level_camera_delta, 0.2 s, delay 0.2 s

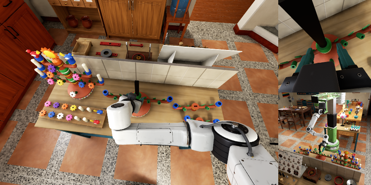R -17 560 253, 23 74 63, 93 1 -36, 62. Base. Head 20 63. Camera 721, 0 89 45, 100 0 0

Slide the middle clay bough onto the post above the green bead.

R562467464485483504488
